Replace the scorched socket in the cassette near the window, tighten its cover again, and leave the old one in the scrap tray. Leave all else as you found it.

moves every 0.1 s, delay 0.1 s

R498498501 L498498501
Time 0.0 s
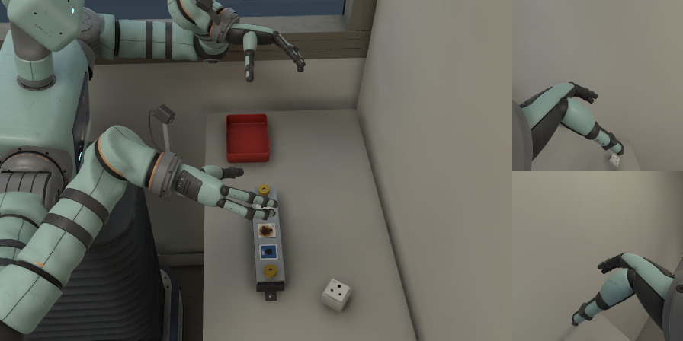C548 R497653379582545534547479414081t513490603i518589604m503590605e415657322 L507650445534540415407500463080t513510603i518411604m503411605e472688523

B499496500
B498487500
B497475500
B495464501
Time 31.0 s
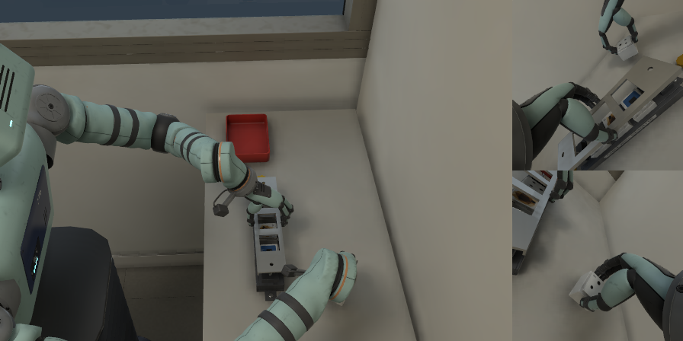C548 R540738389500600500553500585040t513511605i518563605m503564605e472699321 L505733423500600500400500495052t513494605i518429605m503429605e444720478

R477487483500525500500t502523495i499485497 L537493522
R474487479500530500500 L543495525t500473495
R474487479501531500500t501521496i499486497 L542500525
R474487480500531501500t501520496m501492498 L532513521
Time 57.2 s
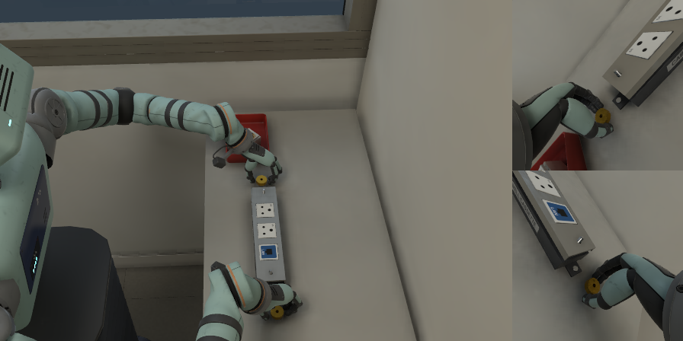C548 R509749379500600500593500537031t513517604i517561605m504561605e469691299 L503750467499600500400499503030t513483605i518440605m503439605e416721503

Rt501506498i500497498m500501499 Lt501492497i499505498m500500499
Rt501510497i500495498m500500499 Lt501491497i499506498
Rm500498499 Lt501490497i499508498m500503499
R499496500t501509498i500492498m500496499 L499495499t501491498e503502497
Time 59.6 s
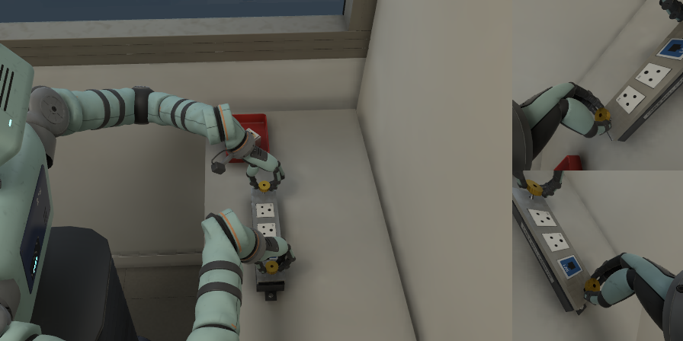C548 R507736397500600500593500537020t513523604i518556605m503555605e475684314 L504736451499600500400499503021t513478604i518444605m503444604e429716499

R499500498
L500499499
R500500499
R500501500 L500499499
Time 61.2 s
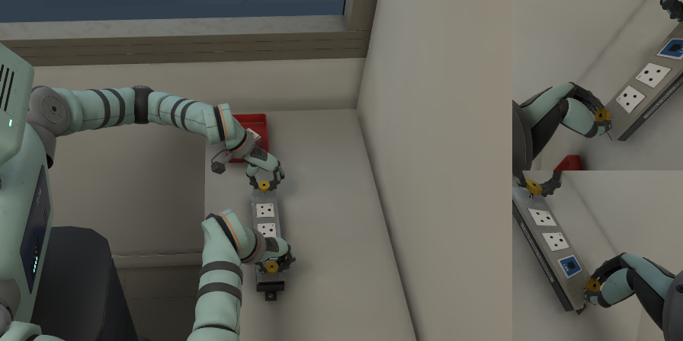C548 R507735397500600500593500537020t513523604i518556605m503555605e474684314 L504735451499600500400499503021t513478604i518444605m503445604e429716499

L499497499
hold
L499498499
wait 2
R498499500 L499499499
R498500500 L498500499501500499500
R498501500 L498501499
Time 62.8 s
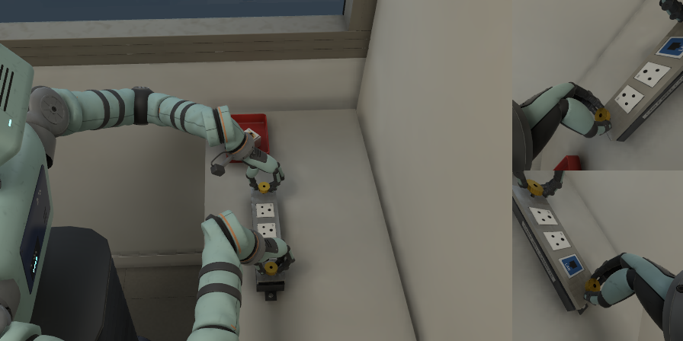C548 R507737397500600500593500537020t513522604i518556605m503555605e474685314 L504736450500600501400500503021t513478604i518444605m503445604e429717499

R499501499 L499501499
hold
hold
R505500501t500508498i499495499m500499500 L505498499t501493499i500506499
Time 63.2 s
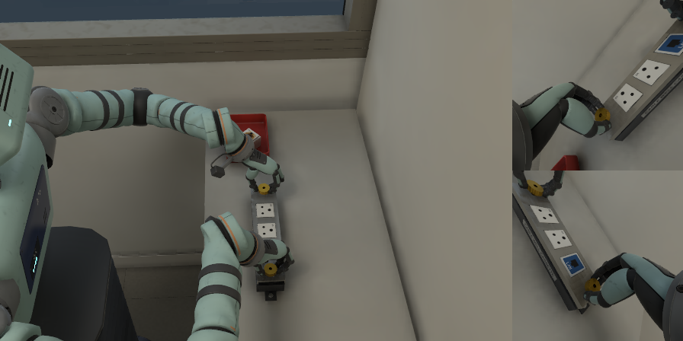C548 R506738397500600500593500537020t513522604i518556605m503554605e474686314 L504738450500600501400500503021t513478604i518444605m503444604e428718498

R509500504t500503500i500498500 L510498500t500498500i500502500m500501500
R510500507t500502500i500502500m500501500 L511499504t500498499i500498500m500499500
R510500510t501503499i501505500m500503500 L512500507t500497499i500495500m500497500
R510500510t501506499i500505500m500504500 L513500507t499495499i500495500m500496500
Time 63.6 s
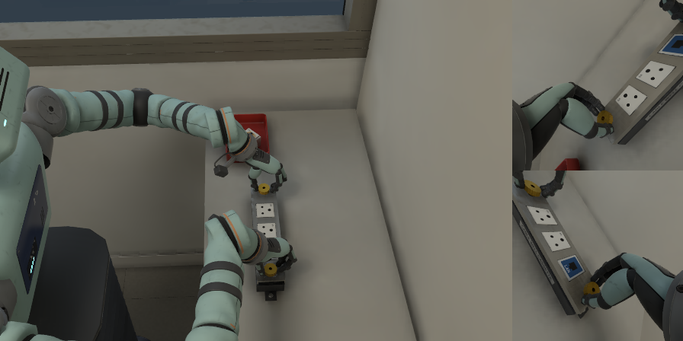C548 R508738398500600500593500537027t512514605i517553605m503554605e475686316 L506737451500600501400500503027t513486605i518446605m503445604e430717498

R510500508t501508499i500504500m500504500 L513499505t500492499i500496500m500496500
R511500504t499508499i500506500m500507500 L512499500t501492499i500493500m500494500
R512500499t497507499i500507501m500508501 L511499495t504493500i500493501m500493501
R510499494t494506499 L508498490t506495500
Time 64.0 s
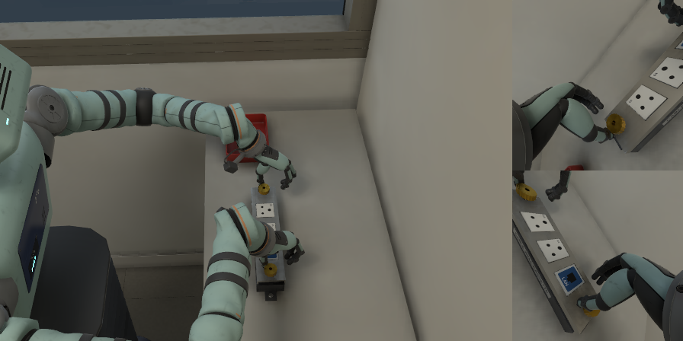C548 R512738402499600500593501536036t517510605i518559605m503559604e475687320 L511738454500600500400500503036t508489604i518440605m503440604e432717497

R507498491t492505499 L504497487t508496500i500497500
R503498488t490503499 L498497487t509497500
R499499487t490499500m500501500 L494498487t510501501
R494499488t491494501 L491498489t509506501
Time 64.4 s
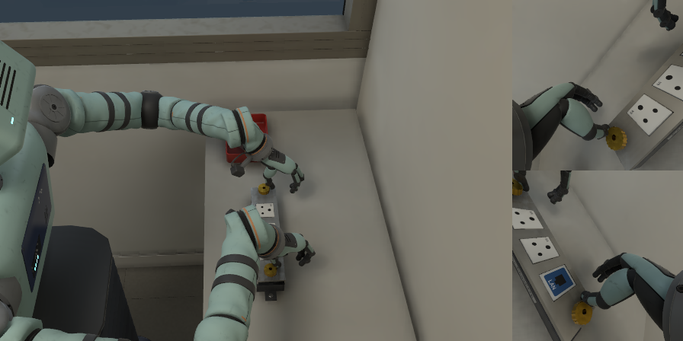C548 R516738401500600500593500536033t517519604i518565606m503565605e475687319 L514738451500600501400500503033t508481603i518435605m503435605e434717494

R490499491t494491501 L488499493t508510502
R488499496t497489501 L487499499t504512501
R488499500t500490501 L488499504t500512501
R490498504t503492501 L491499507t497509500
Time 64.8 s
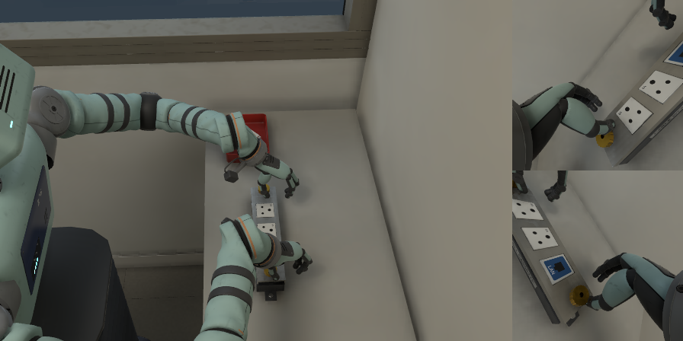C548 R513738396500600500593500536036t506516604i518565606m503565605e474687315 L510738447500600501400500503036t520483604i518434605m503435605e433717495

R492498506t505495501 L495499508t495507500
R495499508t507498500 L499499509t494503500
R498499510t508501500 L503499509t493500500
R502499509t508504500 L506498507t493497500
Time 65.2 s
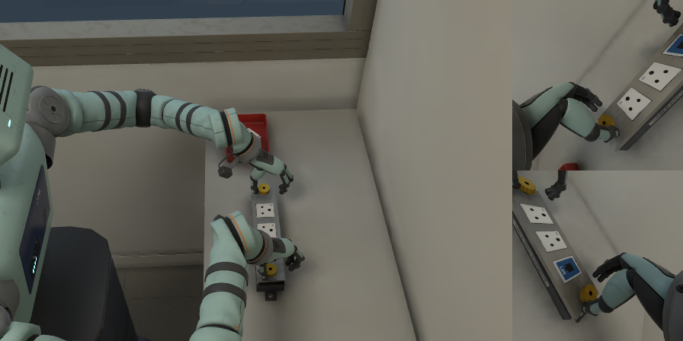C548 R510738398500600500593500537046t506506604i518565606m503566605e475687316 L508738451500600501400500503046t518494604i518434605m503435605e430717497

R506498508t508508500 L508498504t494494500
R509498505t506511500 L510499500t496491500
R512499500t503513500 L510499496t498488500
R511499496t499513500 L508498492t502487500
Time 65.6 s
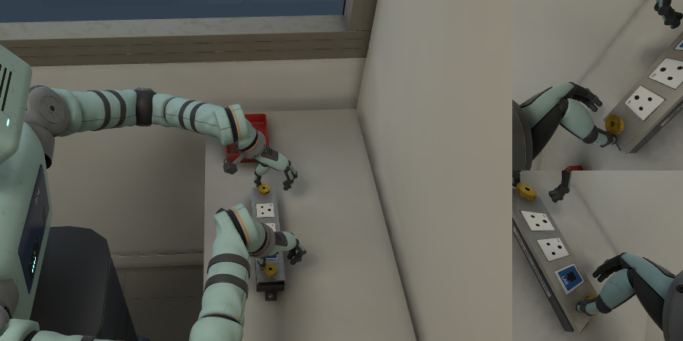C548 R511738402500600500593500537049t515503604i518565606m503566605e475687320 L510738453500600501400500503049t510497604i518434605m503435605e431717497

R508499492t496511500 L506498489t505486500
R505499488t493509500 L501498487t509488500
R501499486t492505500 L496498487t510492501
R496499487t490500500 L491498488t512498501
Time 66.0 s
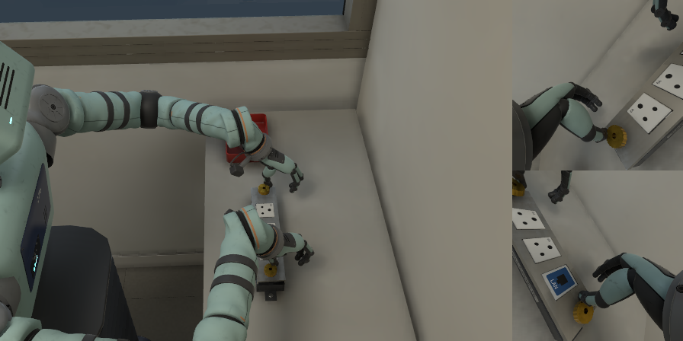C548 R515738401500600500593500536033t520519604i518565606m503566605e475687319 L513738451500600501400500503035t504482603i518434605m503435605e434717494

R491499490t491495500 L488499492t511504502
R489499494t493490501 L487499497t508509502
R487499499t496487501 L488499502t504512502
R488499503t500485501 L490499506t499514501
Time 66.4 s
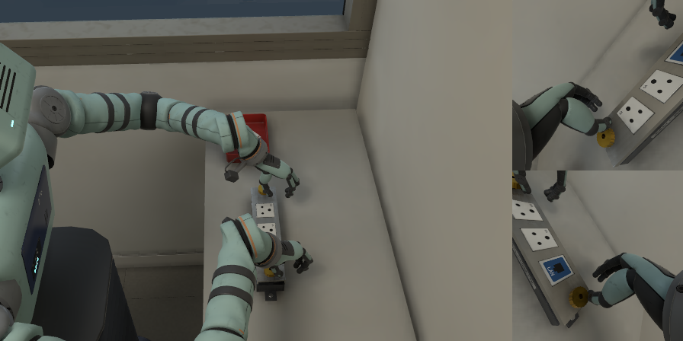C548 R514738396500600500593500536028t509525603i518565606m503566605e474687315 L510738448500600501400500503027t519475603i518434605m503435605e433717495

R490499506t503486501 L493499509t495514501
R493499506t507489501 L496499507t494512500
Rt509494501 Lt492508500
Rt509499501 Lt491503499
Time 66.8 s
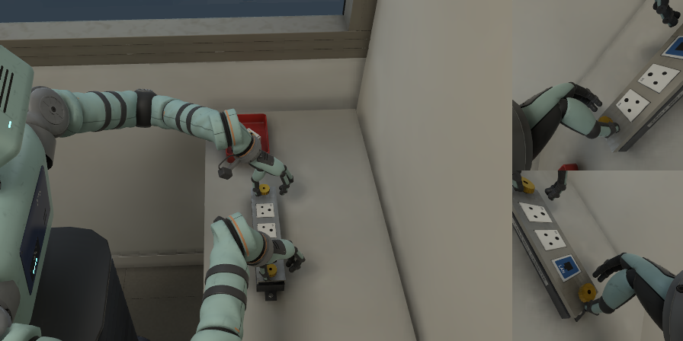C548 R510738397500600500593500537044t506508604i518565606m503566605e474687315 L507738450500600501400500503043t521490605i518434605m503435605e430717497

Rt507502500 Lt492499499
Rt505504500 Lt494497500
Rt503506500 Lt496495500
Rt501507500 Lt498494500
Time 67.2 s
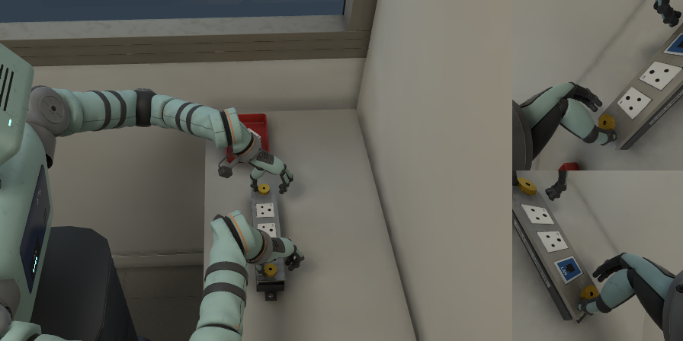C548 R510738398500600500593500537047t514506604i518565606m503566605e474687316 L507738451500600501400500503046t511494604i518434605m503435605e430717497

Rt501508500 L500499499t499493500
Rt500509500 Lt500492500
Rt500510500 Lt501491500
Rt499510500 Lt502491500
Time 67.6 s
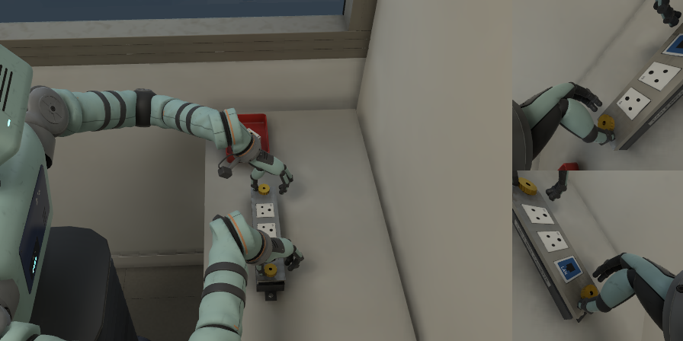C548 R510738398500600500593500537045t515507604i518565606m503566605e474687316 L507738450500600501400500503045t510492604i518434605m503435605e430717497

Rt499511499 Lt502490500
R501499502t499512499 L501499501t503489500
R501499505t499512499 L503499505t503488499
R504499508t500513499 L506499507
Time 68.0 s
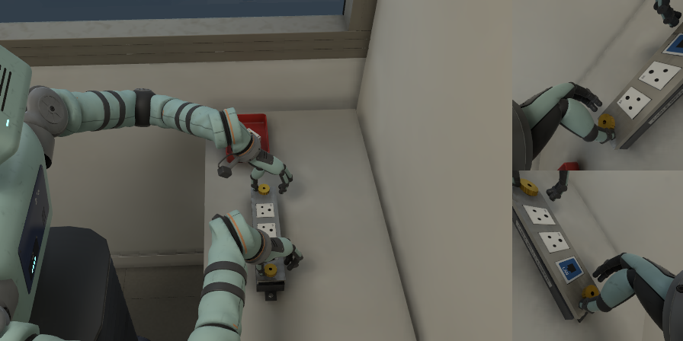C548 R509738399500600500593500537044t513508605i518565606m503566605e474687316 L507738451500600501400500503044t512492605i518434605m503435605e430717497

R507499508t501514499 L510499506t501486499
R510499506t500515499 L512499502
R513499502t498516498 L512499497t503483499
R512499496 L510499492t506485499
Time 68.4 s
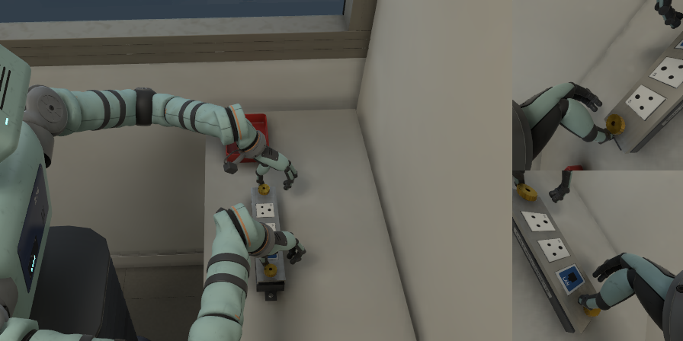C548 R512738402500600500593500536037t517516605i518565606m503566605e475688320 L511738454500600501400500503040t508488604i518434605m503435605e431716497

R508498492t495506498 L506498489t507490499
R504498490t495500500 L500497488t506497499
R500498490t497496501 L496497490t503502500
R496498492t499492502e500497493 L493498493t499509501
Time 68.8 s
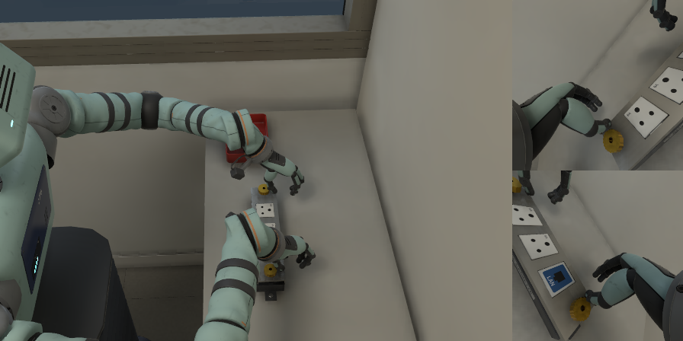C548 R516739399500600500593500536028t512524603i518565606m503566605e475688319 L513738449500600501400500503028t515476603i518434605m503435605e434717494

R493499493t500489502 L491499495t498510501
R491499494t501487502 L490499497t497511501
R488499496t502484502 L488499501t496514502
R486499501t503484501 L488499505t495516502
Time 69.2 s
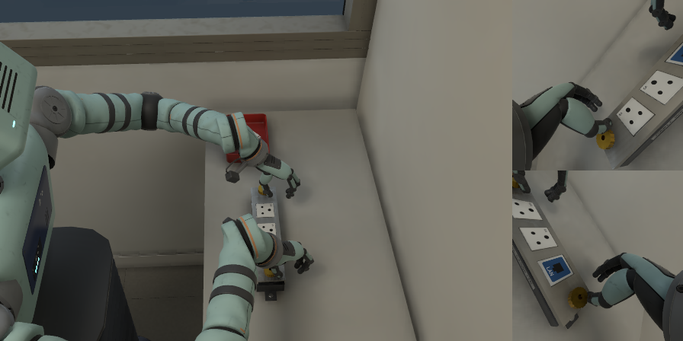C548 R514739396500600500593500536031t510521604i518565606m503566605e475686315 L511738447500600501400500503029t517476603i518434605m503435605e434717494

R487499506t505486500 L490499509t493517501
R491498510t507491500 L495499512t492514500
R496499512t507496500 L500500513t491508499e496502501
R501500511t504501500 L505500510t492502499
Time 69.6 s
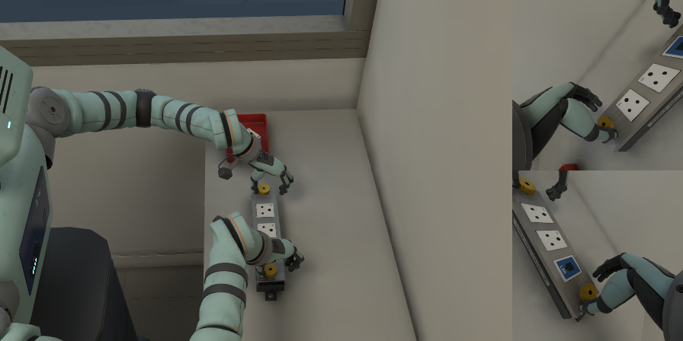C548 R510738398500600500593500537047t513505604i518565606m503566605e475687316 L508738451500600501400500502047t513495605i518434605m503435605e431717497

R505499507t502503500 L508499505t498497500
R507498504t501505500 L509498500t502493500
R509498500t499507500 L508498497t505491500
R509499497t497509500 L507498494t506489500
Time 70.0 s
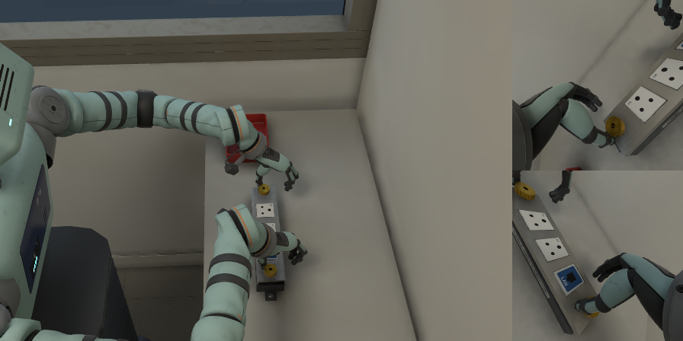C548 R512739402500600500593500537049t517504604i518565606m503566605e475687320 L511738453500600501400500503049t507496604i518434605m503435605e431717496

R509499494t495511500 L506498490t508487500
R507499490t493510500 L504498487t511487501
R504499487t491511500 L499499486t514488501
R500499485t489509500 L494499486t516494501
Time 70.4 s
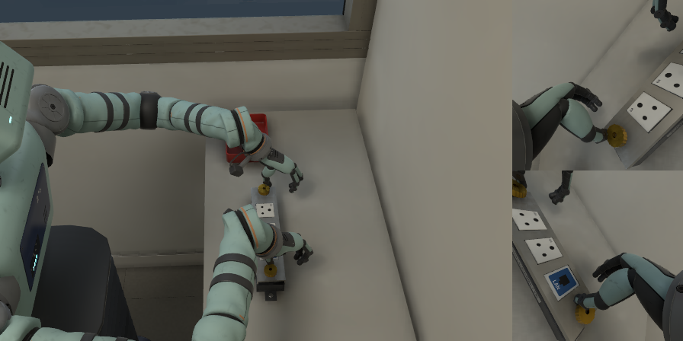C548 R515738401500600500593500536040t524512604i518565606m503566605e475687319 L513738451500600501400500503035t505482603i518434605m503435605e434717494

R495500485t487503500 L490499489t514501501
R490500490t485496500 L488499495t510507501
R487500496t488490500 L487498501t502508501
R487499502t493487501 L489498505t495507500
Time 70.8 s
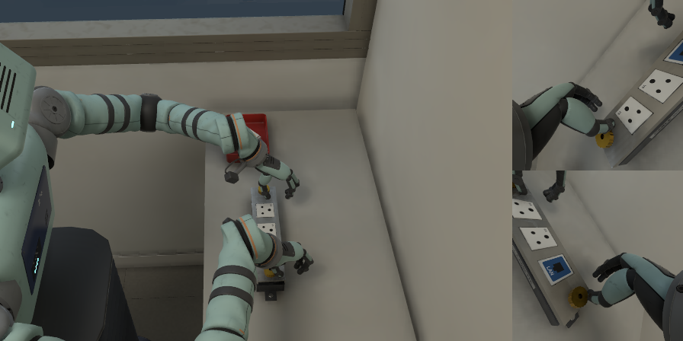C548 R515739396500600500593500536026t511526603i518565606m503566605e475687315 L511738447500600501400500503032t520479604i518434605m503435605e433718494

R489499505t499487501 L493499507t492506500
R489499503t503489501 L492499507t491505500
R485498499t507492501 L487498505t489504500
R486497497t509495501 L487498503t489502500
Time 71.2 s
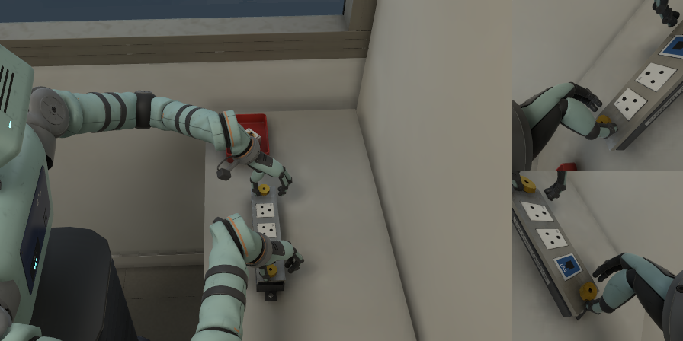C548 R509739397500600500593500537041t505511604i518565606m503566605e474687315 L506738450500600501400500502040t517488604i518434605m503435605e430718497

Rt506502501 Lt496500500
Rt504504501 Lt501499500
Rt502504500 L500498499
R499499499
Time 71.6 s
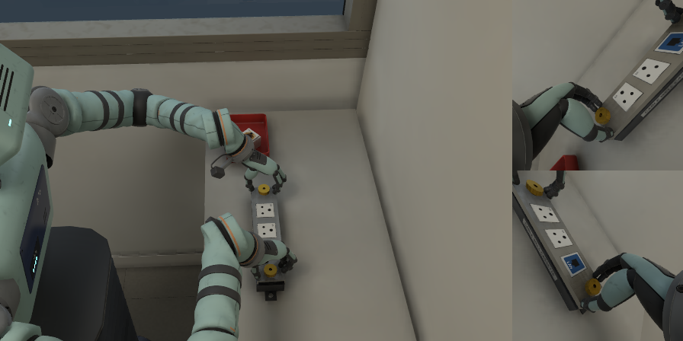C548 R507738397500600500593500537041t512511605i518565606m503566605e474687314 L504738451500600501400500503040t511488604i518434605m503435605e428718498

R501499500 L502498499
R506499502 L507498499t501499500
R509499505 L510498501
R507499509 L509499505
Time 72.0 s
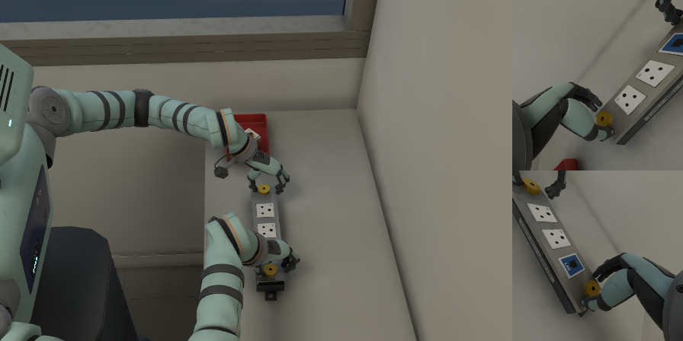C548 R509739397500600500593500537040t512512604i518565606m503566605e474687315 L506738450500600501400500503041t512488604i518434605m503435605e429718498

R505498510t501503500 L509499506
R507499509t502507500 L510499505t500494500
R509499506t502510500 L511499503t499490500
R512499502t501513500 L512499499t500486500
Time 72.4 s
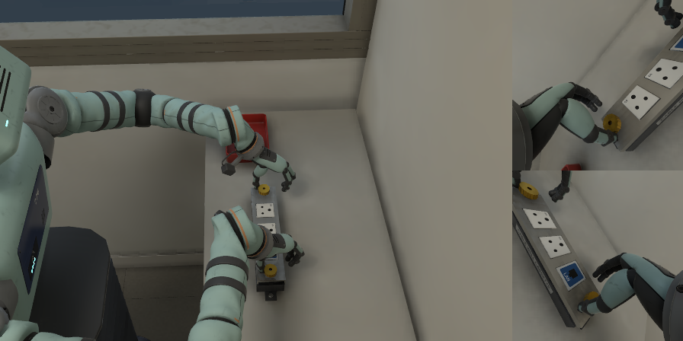C548 R511739401500600500593500537048t514504605i518565606m503566605e475688319 L509738453500600501400500503049t512497604i518434605m503435605e431717497

R512499498t498515500 L510499494t502484500
R511499493t495515499 L507499489t506484500
R507499489t493511499 L503498486t509488499
R501499487t492505499 L497498486t509493499
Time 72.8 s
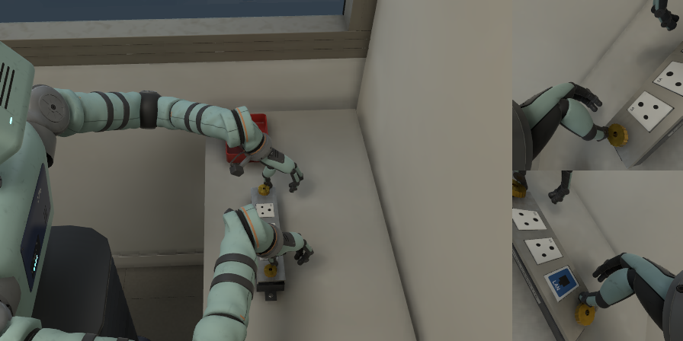C548 R515739402500600500593500536036t519516605i518565606m503566605e475688320 L513738452500600501400500503037t506485604i518434605m503435605e434717495

R496498488t493500500 L492498490t508499500
R493498490t494495500 L490498494t505503501
R490499494t496492501 L489498498t502506501
R488500497t498489501 L489499501t500508501
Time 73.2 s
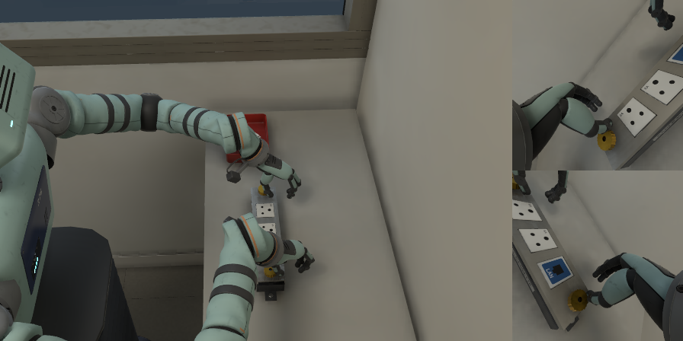C548 R515739397500600500593500536028t510525603i518565606m503566605e475687316 L511738447500600501400500503030t517477603i518434605m503435605e434718494

R487500500t501487501 L490499505t497510501
R488499504t503487501 L492499508t495511501
R491499509t506489501 L495499510t493511501
R495499512t508492501 L499499512t491509501
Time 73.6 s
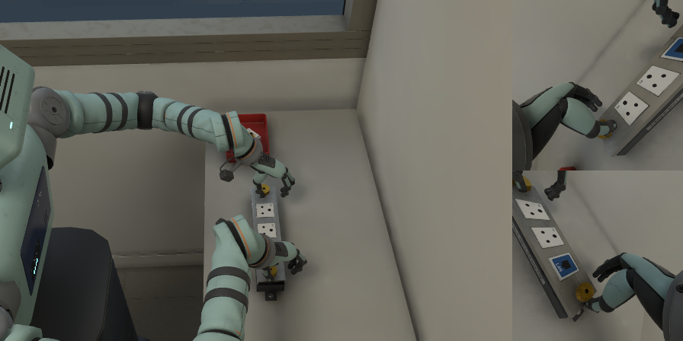C548 R511739397500600500593500537040t505513604i518565606m503566605e474688315 L508738449500600501400500503037t521484604i518434605m503435605e431718496

R499499512t510497501 L504499512t489505500
R504499510t511502501 L509499508t488499500
R508499507t509507501e501497509 L511499504t490494500
R511499502t506510500 L511499499t494490500
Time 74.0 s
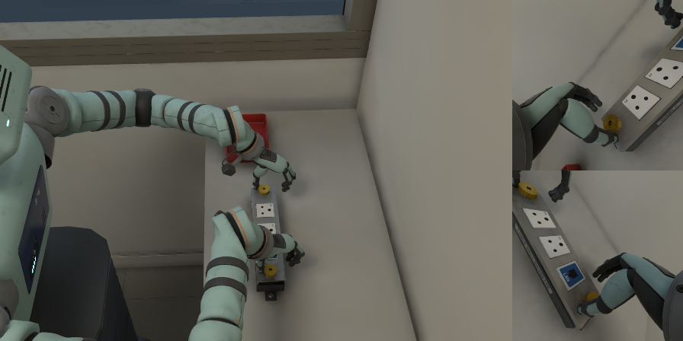C548 R511739401500600500593500537050t514502604i518565606m503566605e475688319 L510738453500600501400500502050t510498604i518434605m503435605e431717497

R510499498t501512500 L509499494t499489500
R508499494t497513500 L506498490t503490500
R506499490t495511500 L503498488t507490500
R503499487t491509499 L499498487t510492500
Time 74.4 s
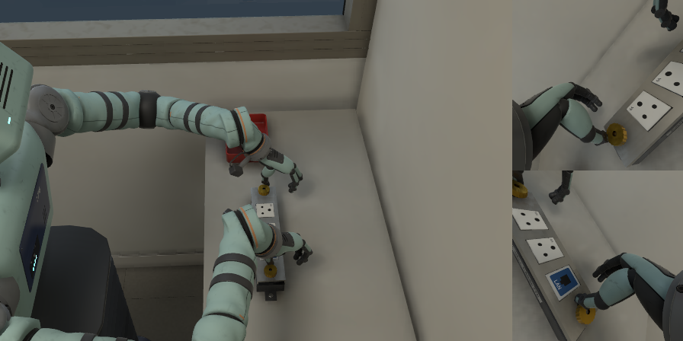C548 R515739402500600500593500536040t523513604i518565606m503566605e475687320 L513738452500600501400500503041t501488603i518434605m503435605e433717495

R499499486t489504499 L498498487t513496501
R495500486t487499500 L502498486t514501501
R494500486t485493501 L499499487t512506502
R498501485t485486502 L490498490t505506501
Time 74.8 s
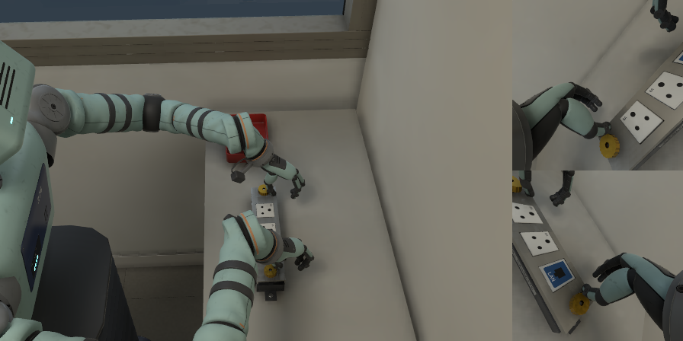C548 R515738398500600500593500536024t520529601i518565606m503566605e475687316 L514739447500600501400500503033t514480604i518434605m503435605e436717492

R495501489t487483502 L482498496t498505500
R487498496t496489501 L480498503t496504500
R481498503t502496501 L483498509
R480498507t506499501 L486498514e486502510
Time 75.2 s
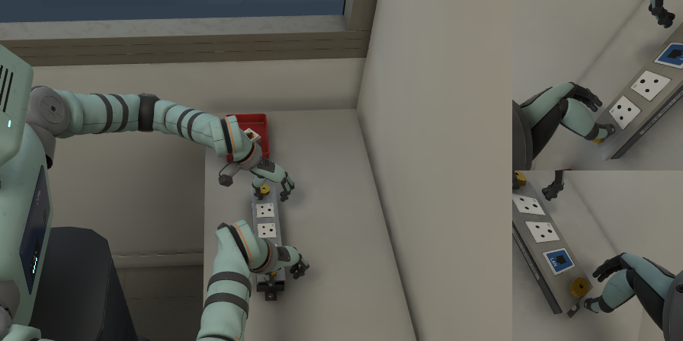C548 R511739394500600500593500536040t506512604i518565606m503566605e474687312 L507738446500600501400500503038t514486604i518434605m503435605e432718494

R485498507t505501501 L489498512
R493498503t503501500
L499498500
hold
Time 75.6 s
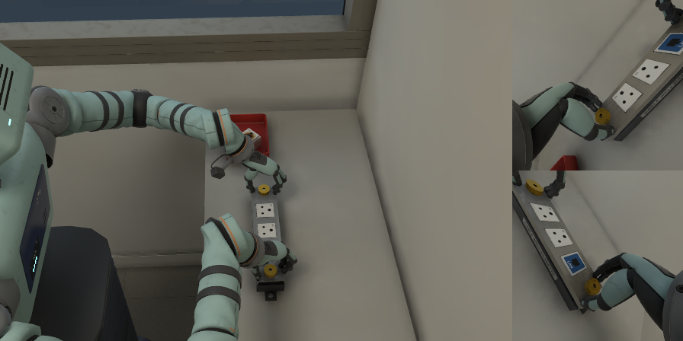C548 R506739397500600500593500537040t512513605i518565606m503566605e474687314 L504738450500600500400500503039t513487604i518434605m503435605e428718498

L499498499
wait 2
L498498500
hold
L499498500
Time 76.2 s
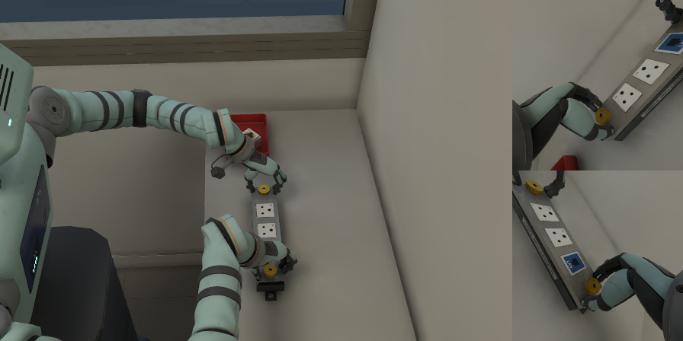C548 R507739397500600500593500537040t512513604i518565606m503566605e474687314 L504738450500600501400500503039t513487604i518434605m503435605e428718498

hold
hold
R499499500500479500500 L499499499500496500500
R498499500500458501500 L499499499500492500500
R499499499500451500500 L499498499500490500500
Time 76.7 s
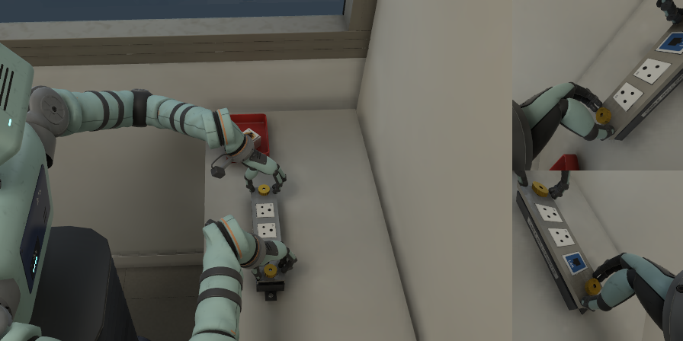C548 R507739397500600500588500548040t512513604i517565606m503566605e474687312 L504738451500600500400500500039t513487604i518434605m503435605e428718498

R500499498501451500500i500500499 L499498499500490500500
R500499499501451500500 L499499499500490500500
R500499500501451500500 L499499500500490500500
R499498501501451501500 L499498500500490500500
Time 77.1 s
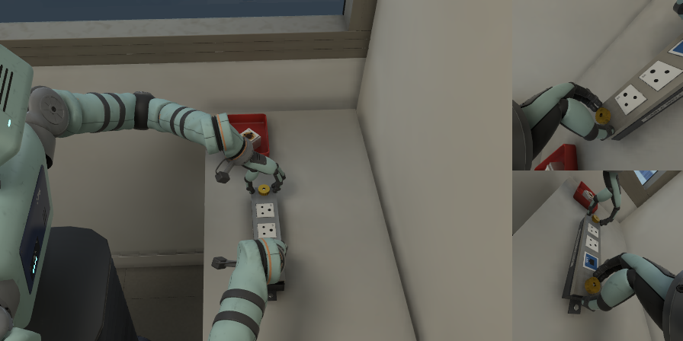C548 R507739396500600499541501591039t512513604i517565605m503565605e472688307 L504738451500600500401500487039t513487604i518434605m503435605e430719496

R499498500500451500500 L499498500500490500500
R498498500500450500500 L499498499500490500500
R498498500501454500500 L499498499500491500500
R498498501501471500500 L499499500500494500500
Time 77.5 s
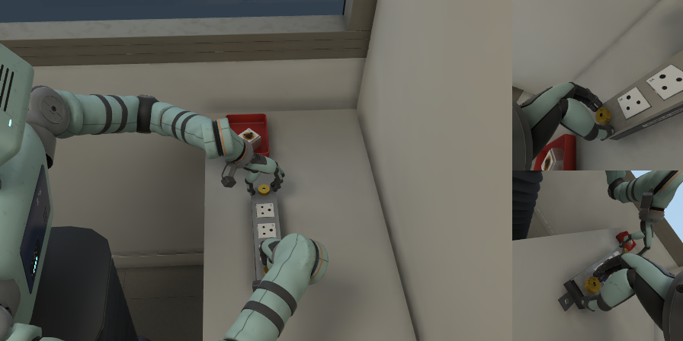C548 R507739396500600499460500591040t512513604i517565605m503565605e474692319 L504738451500600500405500470039t513487604i518434605m503435605e432720494

hold
hold
hold
hold
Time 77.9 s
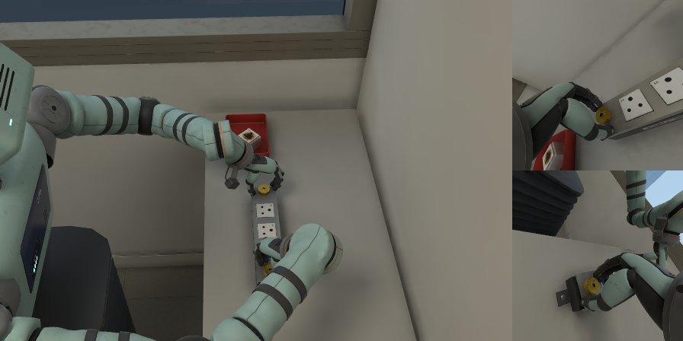C548 R506739397499600500438499578040t512513604i517565605m503565605e475692327 L504738451500600500406500465039t513487604i518434605m503435605e432720493

Rt500503500i500498501m500497500 Lt500497500i500503500m500503500
R499499499t500508500i500492501m500491500 Lt500492500i500508500m500508500
Rt500512500i500489500m500488500 L499498499t500488500i500512500m500512500
Rt500511500i500489500m500489500 Lt499489500i500511500m500510500
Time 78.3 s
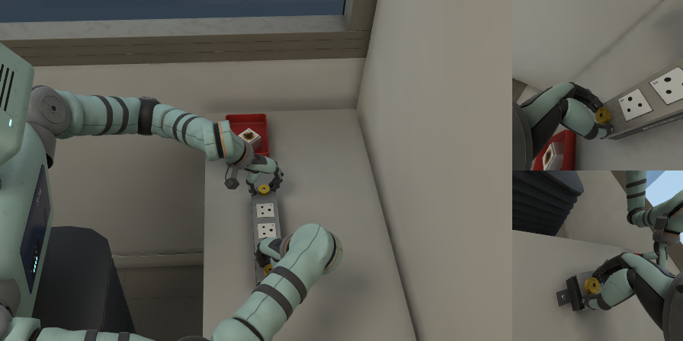C548 R507739397500600500438500578031t512517604i517561606m503560606e475692327 L504738451500600500406500465030t513482604i518439605m503440605e432720493

Rt501503499i500496499m500499499 Lt500497500i500502500m500501500
Rt501506498i500495498m500500499 Lt500494498i500503499m500499499
Rt501511496i500492497m500499498 Lt501491497i499505498m500500499
Rt501511497
R499498499500503500500i500491498m500497499 L499498499500503499500t501489497i499507498m500504499
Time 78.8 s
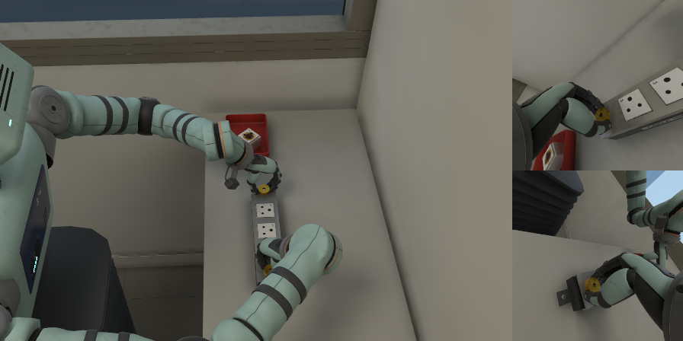C548 R507739397500600500438500578021t513522604i518557605m503555605e475692327 L504738451500600500406500465021t513478604i518443605m503444605e432720493

R499498499500518500500t501510498 L499498499500519500500i500508498
R499498499500534500500i499491498 L499498500500535500500
R499498499500542499500 L499498500500542500500t501489497
R499498499500544499500 L499498499500543500500e489495511
